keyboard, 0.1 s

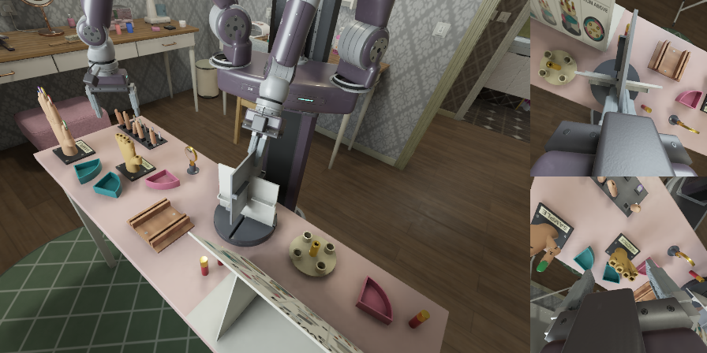R -414 416 731, 0 100 0, 97 0 24, 94. L 9 411 529, -20 88 -43, -91 0 42, 9. Base. Camera 618, 6 66 75, 100 -9 0

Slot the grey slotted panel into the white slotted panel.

L> f10 x9
